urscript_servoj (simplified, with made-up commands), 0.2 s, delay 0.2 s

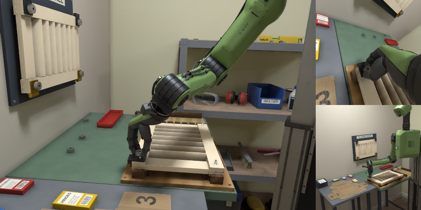R joints -8 36 99 -101 107, 330 -464 67, 0 0 -100, -26 -96 0, 17, tips 15 29 124, 24 62 125, 5 61 125, -10 43 56. Torso joints 859. Base. Camera 853 -73 364, -82 -52 -23, -55 84 4
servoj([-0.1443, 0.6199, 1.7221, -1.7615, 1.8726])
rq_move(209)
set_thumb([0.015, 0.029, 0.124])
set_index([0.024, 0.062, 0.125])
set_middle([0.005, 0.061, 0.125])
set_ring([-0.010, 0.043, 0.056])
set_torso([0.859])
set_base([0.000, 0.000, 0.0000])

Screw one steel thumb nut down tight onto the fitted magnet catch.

servoj([-0.1535, 0.6237, 1.7306, -1.7624, 1.8782])
rq_move(250)
set_thumb([0.016, 0.040, 0.121])
set_index([0.023, 0.056, 0.123])
set_middle([0.006, 0.058, 0.123])
set_base([0.000, 0.000, -0.0006])
